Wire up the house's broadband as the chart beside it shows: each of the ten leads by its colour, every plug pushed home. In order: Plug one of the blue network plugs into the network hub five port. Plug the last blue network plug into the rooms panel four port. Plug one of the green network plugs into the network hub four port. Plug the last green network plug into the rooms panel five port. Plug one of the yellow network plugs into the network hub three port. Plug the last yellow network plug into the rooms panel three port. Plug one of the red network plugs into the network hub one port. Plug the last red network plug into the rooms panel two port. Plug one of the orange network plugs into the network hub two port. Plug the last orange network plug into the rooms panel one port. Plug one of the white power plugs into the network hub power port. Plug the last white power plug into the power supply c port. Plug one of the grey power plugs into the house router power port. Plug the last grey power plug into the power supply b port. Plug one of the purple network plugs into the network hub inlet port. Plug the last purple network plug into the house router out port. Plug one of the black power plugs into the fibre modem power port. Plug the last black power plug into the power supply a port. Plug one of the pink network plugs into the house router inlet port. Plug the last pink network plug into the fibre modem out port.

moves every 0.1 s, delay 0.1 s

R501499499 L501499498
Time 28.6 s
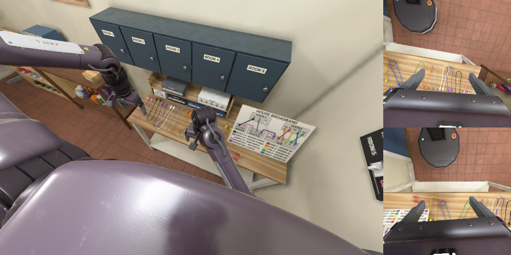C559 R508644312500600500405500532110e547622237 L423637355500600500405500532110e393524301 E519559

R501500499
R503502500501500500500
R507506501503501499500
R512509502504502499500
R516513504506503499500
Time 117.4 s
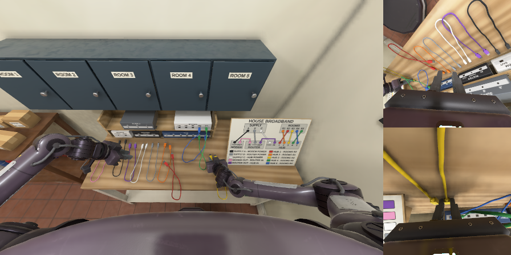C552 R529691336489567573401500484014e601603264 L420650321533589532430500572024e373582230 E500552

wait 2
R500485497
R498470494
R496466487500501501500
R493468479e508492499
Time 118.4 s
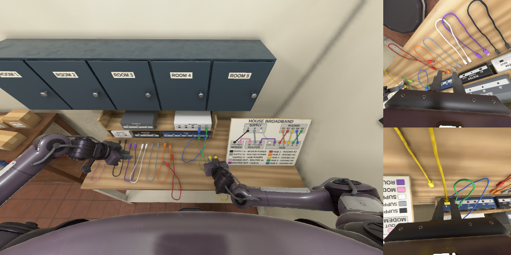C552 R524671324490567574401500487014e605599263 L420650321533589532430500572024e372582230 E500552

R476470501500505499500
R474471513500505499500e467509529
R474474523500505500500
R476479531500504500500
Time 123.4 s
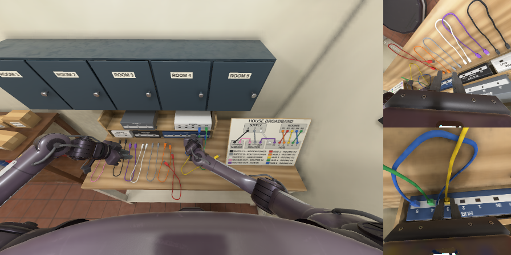C552 R501682369502568573400500502014e562618270 L420650322533589532430500571024e373582231 E500552

R500499499500500500515
R500499498500500500511
hold
hold
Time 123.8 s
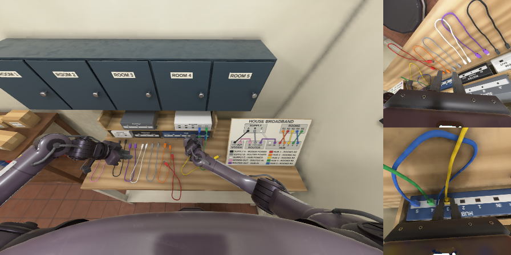C552 R501682368502569573400501502014e562618269 L420650321533589532430500571024e373582229 E500552

hold
hold
hold
hold
R501488487
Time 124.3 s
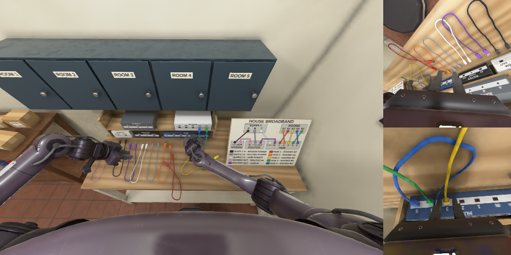C552 R501682368502569573400501502025e562618269 L420650321533589532430500571024e373582229 E500552

R501475475 L504500498500501500504
R501468474 L523503495500502500500
R501465480e518495501 L544508492501503499500
R501463484 L553510492502503499500
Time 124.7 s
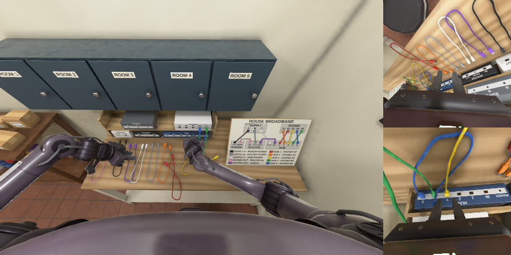C552 R500669359501569573400500501025e571618267 L429652320534589531432501573024e374585231 E500552

R502461488 L554511493502503499500
R505463488499499500500 L553511496501504498500
R510468488499497500500 L553510498501504498500
R520476486498494500500 L553510500501504499500
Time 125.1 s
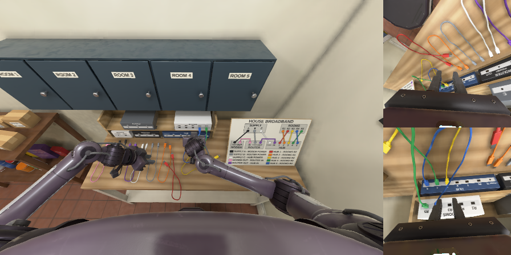C552 R502656354500569572400500500025e576616268 L450657318538587531436501577028e380595235 E500552

R529484483496492500500 L553510503501503499500
R536491482495490500500e523508450 L550510504502503499500
R539496482496488499500e518506447 L547509503502503498500
R540499481496487499500e504507445 L544509504501503498500
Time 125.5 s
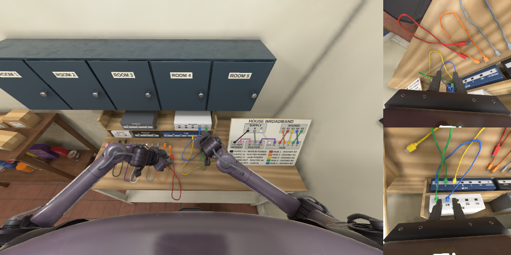C552 R514649347491574567401500487025e586618253 L472662320540586531440500580028e391608242 E500552

R540500481495487499500e487511448 L543509505501503499500
R542500481494488498500e474512458 L543509505501503499500
R542501481494488498500e474510475 L543509505501503499500
R542502481495488498500e495501494 L543508505501503499500
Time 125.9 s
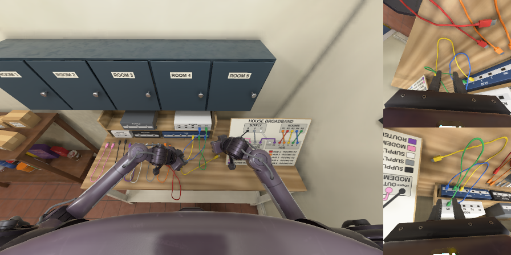C552 R532649339481578559405500468025e582622231 L491666322544585530443500582028e403616248 E500552

R545502479494487497500e518493505 L546509508501503498500
R548500478493485497500e541481509 L549510511501503498500
R550499477493485497500e558467505 L550510513501503499500
R550499477494485497500e562456499 L549509515502503499500
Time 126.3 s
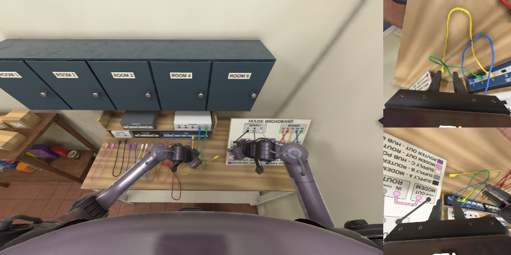C552 R552650329473584547414501449025e589618229 L511671326547584528448501585028e417620256 E500552

R545499479495487497500e553453497 L544508515502503498500
R538499482495488497500e542455497 L537507514501502498500
R527499487497491498500e529463499 L526505510501502498500
R518498492498494499500e520472500 L517503507
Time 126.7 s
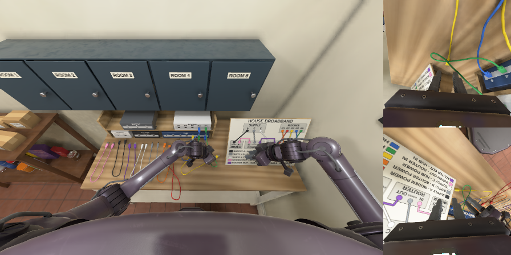C552 R570650321469588535425500433025e611599227 L530674333549582527451500587028e431621265 E500552

R508499495499497499500e511484501 L508502503
R502499498
L498499499500500500500
hold
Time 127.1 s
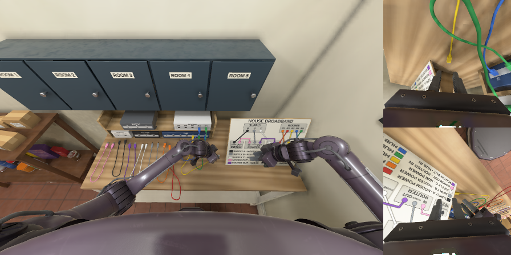C552 R574650319468589532428499431025e617591226 L533675334550582527452500588028e435620267 E500552

hold
hold
R499499499
R498499499 L498499500
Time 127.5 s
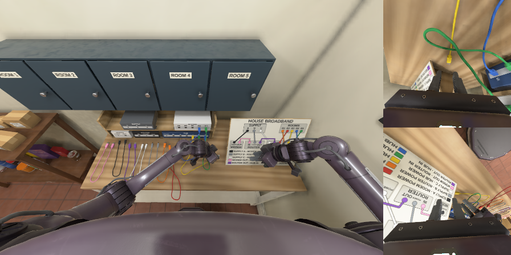C552 R574650319468589532428499431025e617591226 L533675334550582527452500588028e435620267 E500552

hold
L498499499
hold
R499499498 L499499499
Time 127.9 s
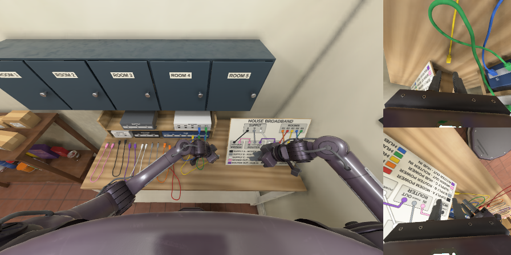C552 R573650319468589532428499431025e617591226 L533675334550582527452500588028e435620267 E500552

hold
hold
hold
hold
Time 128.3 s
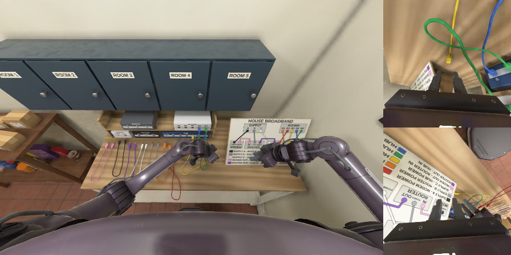C552 R573650319468589532428499431025e617591226 L533675335550582527452500588028e435620267 E500552

hold
L503511502
L507523506500501500500
L508527506
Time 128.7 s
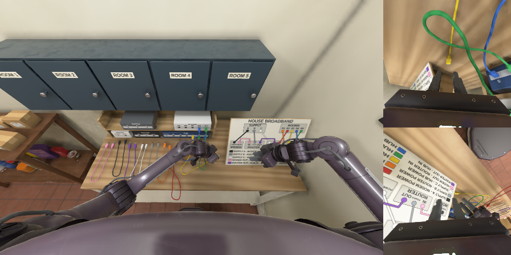C552 R573650319468589533428500431025e617591226 L534679336550582527452500588028e436620268 E500552

L506524504
L502519502
L500515500
L499510499
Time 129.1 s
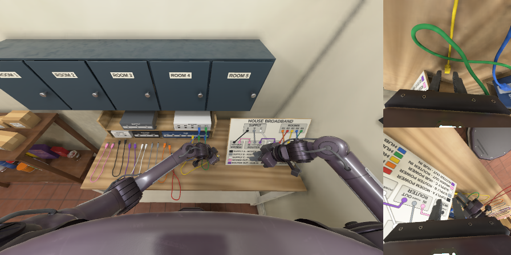C552 R573650319468589532428499431025e616591226 L536689337550582527453500588028e441619270 E500552

L500506499
hold
L499500499
hold
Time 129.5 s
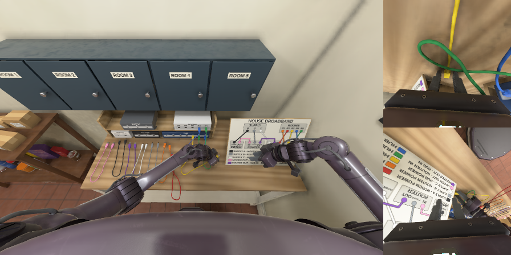C552 R573650319468589532428499431025e617591226 L536691338550582527453500588028e442618270 E500552

L498500499500501499472
L499499499
hold
hold
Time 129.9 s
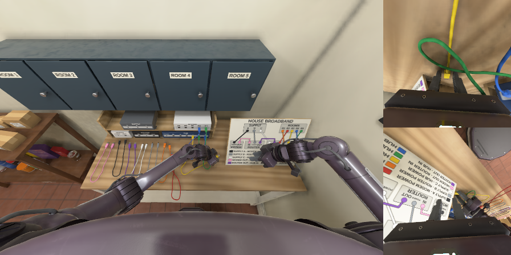C552 R573650319468589532428499431025e617591226 L536691338551582526454500589026e442618270 E500552

hold
hold
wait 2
L499489491500499500500
L499480482500498500500
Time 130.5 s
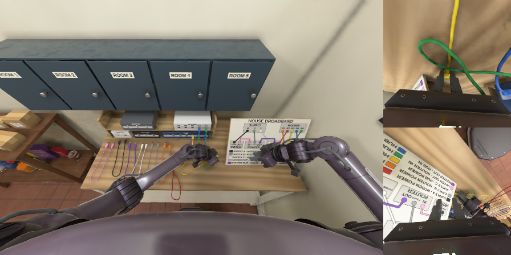C552 R573650319468589532428499431025e617591226 L536691337551582526453500588014e442618270 E500552

L498480471500497500500
L497486463500496500500
L494489460501492500500
L490490460501489500500
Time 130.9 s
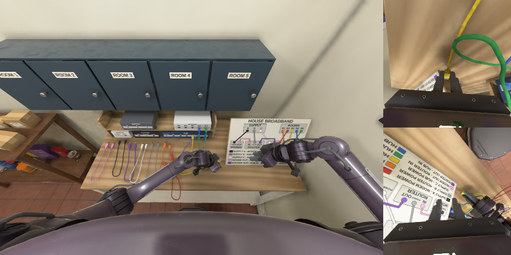C552 R573650319468589532428499431025e617591226 L535683324549582530448500586014e435622262 E500552

L485488464500486500500
L482485470500483500500
L480484479500482500500
L478483489500481500500
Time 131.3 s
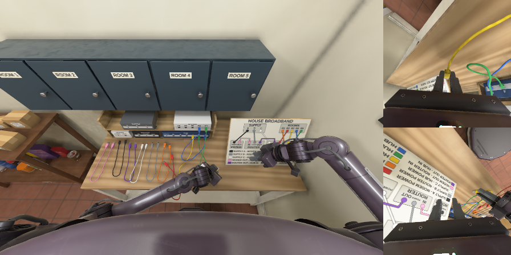C552 R573650319468589532428499431025e617591226 L529678310541582540430500572014e425624252 E500552

L477482501500481500500
L477481510500481500500
L476481516500481501500
L476480519501481501500
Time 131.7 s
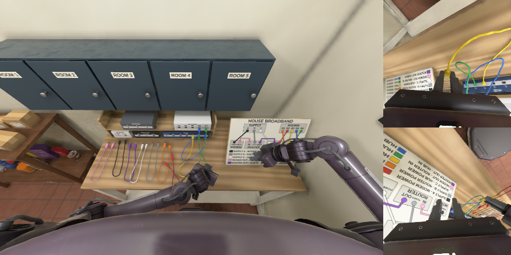C552 R573650319468589532428499431025e617591226 L519670311528582550413501549014e419622253 E500552

L476480521501481500500
L476481522500482500500
R499499499 L478484525500484501500
L480486531500486501500
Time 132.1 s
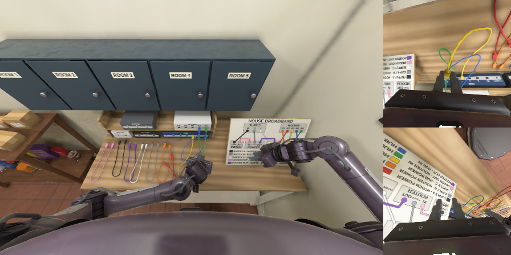C552 R573650319468589532428499431025e617591226 L509662321513582556403500523014e418619260 E500552

L483491538500488500500
L486495544500491500500
L488498548501494500500
L489499549501495500500
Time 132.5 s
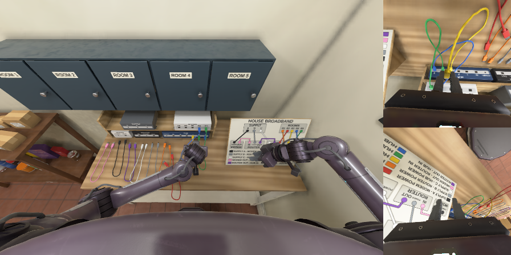C552 R573650319468589532428499431025e617591226 L502658339504582557400500507014e423620262 E500552

L491501544501496500500
L494500538501498500500
L496500529500499500500
L498500520
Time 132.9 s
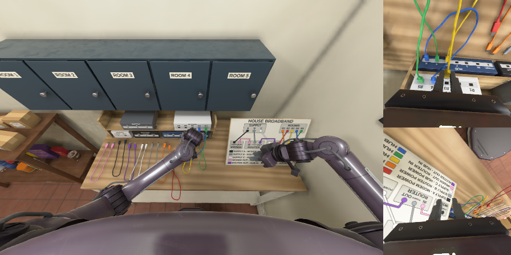C552 R573650319468589532428499431025e617591226 L499659357500582557400499501014e432621264 E500552

L499500512
L499500506
L499499502
L499499500
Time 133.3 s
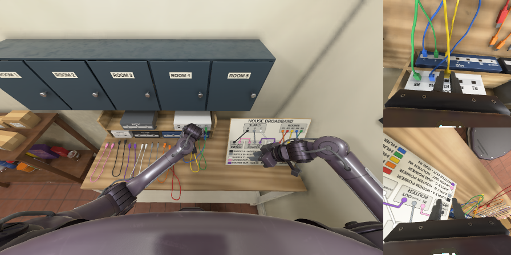C552 R573650319468589532428499431025e617591226 L499659362500582557400499501014e436620266 E500552

hold
hold
L499499504500499499500
L499498508
L499498508500499499500
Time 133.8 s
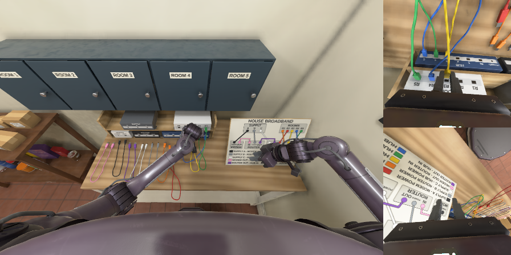C552 R573650319468589532428499431025e617591226 L499659364500582557400500501014e437620266 E500552

L499499507
L499499508
L499499508
L500499509
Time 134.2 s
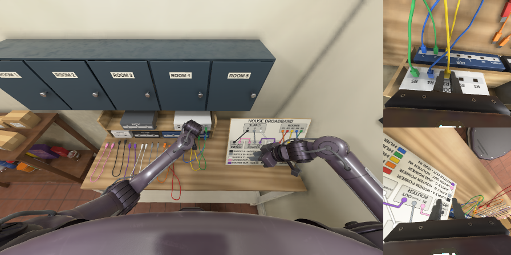C552 R573650319468589533428500431025e617591226 L499659367500582557400500500014e440620268 E500552

L500499510
L500499511
L500499510
hold
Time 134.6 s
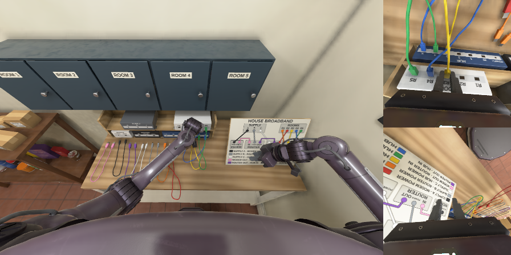C552 R573650320468589533428500431025e617591227 L499659370500583556400500500014e442619270 E500552

hold
L499499507
L499499506
hold
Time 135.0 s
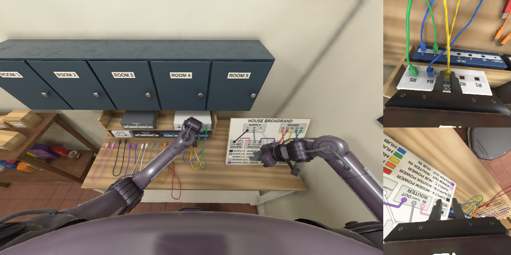C552 R573650320468589533428500431025e617591228 L499659371500583556400500500014e442619271 E500552

hold
L500499502501500499500
L499499499500500499515
L499499498500500500511
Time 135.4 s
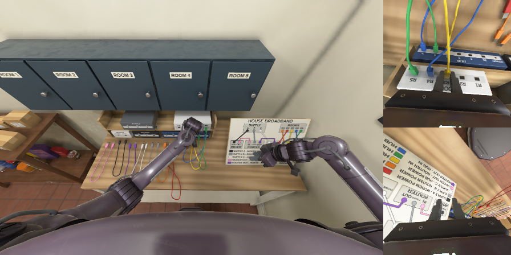C552 R573650320468589532428499431025e617591227 L499659370500583555400500499014e442619270 E500552

L500499498501500500500
hold
hold
hold
